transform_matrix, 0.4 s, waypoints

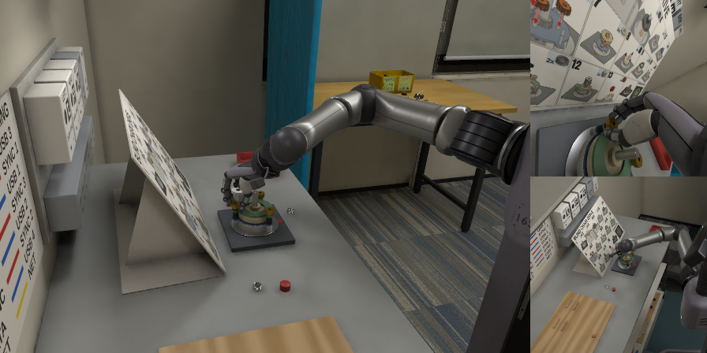R 444 -462 75, 4 -12 -99, 34 -93 13, 14, tips 13 24 105, 20 51 105, 5 52 106, -8 34 55. Base. Camera 872 263 546, -51 -74 -43, -83 56 4
matrix: 0.941 0.336 0.039 0.444 0.339 -0.933 -0.119 -0.462 -0.004 0.125 -0.992 0.075; gripper: 0.014; thumb: 0.013 0.024 0.105; index: 0.020 0.051 0.105; middle: 0.005 0.052 0.106; ring: -0.008 0.034 0.055
base: 0.000 0.000 0.000

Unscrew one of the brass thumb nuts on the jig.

matrix: 0.510 0.854 0.101 0.442 0.860 -0.506 -0.065 -0.462 -0.004 0.120 -0.993 0.075; gripper: 0.000; thumb: 0.015 0.048 0.096; index: 0.018 0.040 0.101; middle: 0.004 0.041 0.100; ring: -0.008 0.034 0.052
